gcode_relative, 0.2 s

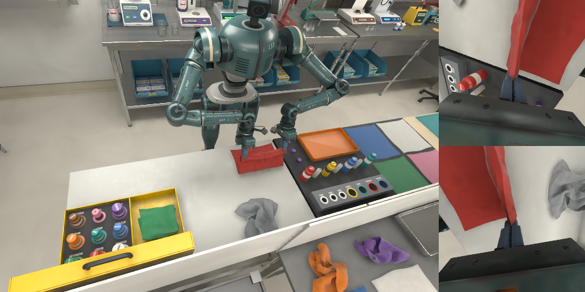R 407 -94 102, 34 -1 -94, 94 -1 34, 2. L 407 125 100, 34 4 -94, -94 2 -34, 2. Base. Camera 950 -508 961, -57 28 -77, 30 94 13

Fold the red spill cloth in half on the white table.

T1 G91 G1 X-19.2 Y0.4 Z-10.8 A-0.2 B-2.5 C-0.5 S0.0
T2 G91 G1 X-19.7 Y0.2 Z-10.9 A-0.5 B-2.6 C-0.5 S0.8
